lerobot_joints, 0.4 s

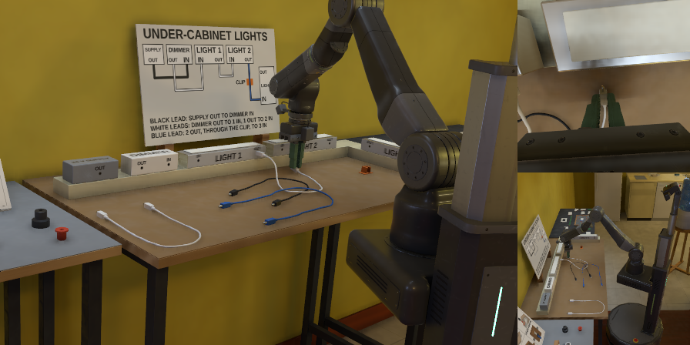R joints -15 55 67 0 58 -13, 661 99 25, 0 0 -100, 48 -88 0, 11. Torso joints 460. Base. Camera -1132 701 487, 93 -26 -25, -24 -97 8
{"j1.pos": -15.4, "j2.pos": 54.6, "j3.pos": 66.6, "j4.pos": 0.1, "j5.pos": 58.5, "j6.pos": -13.1, "grip.pos": 10, "t1.pos": 460.0, "forward.pos": 0.0, "left.pos": 0.0, "turn_left.pos": 0.0}

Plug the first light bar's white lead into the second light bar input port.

{"j1.pos": -15.4, "j2.pos": 55.5, "j3.pos": 66.8, "j4.pos": 0.2, "j5.pos": 57.8, "j6.pos": -13.1, "grip.pos": 0, "t1.pos": 459.5, "forward.pos": -0.1, "left.pos": 0.0, "turn_left.pos": 0.0}
